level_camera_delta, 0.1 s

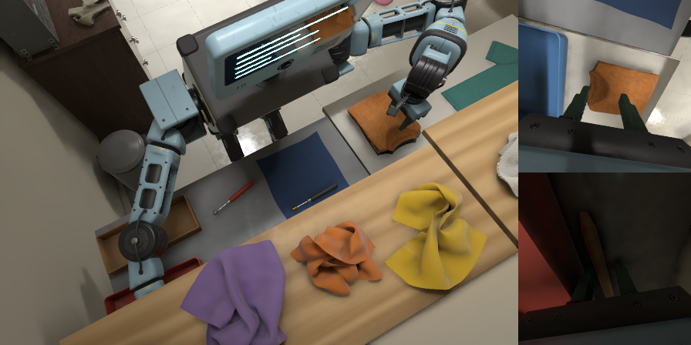R -268 1030 -161, -21 98 -6, 47 5 -88, 33. L 367 856 509, 0 100 1, -46 0 89, 50. Base. Camera 1045, -5 93 37, 100 6 0

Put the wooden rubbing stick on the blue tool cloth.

R500500500500500500495 B500500500
